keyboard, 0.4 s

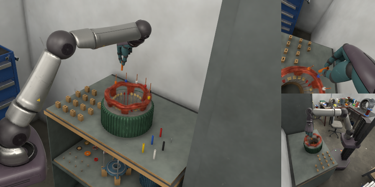R -39 641 1278, -3 100 5, -51 -5 86, 0, tips 15 37 124, 16 56 125, 6 45 64, -10 41 58, -22 42 52. Base. Camera 951, 4 54 84, 100 -7 0

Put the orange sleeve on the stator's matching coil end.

> a11 f12 w9 q1
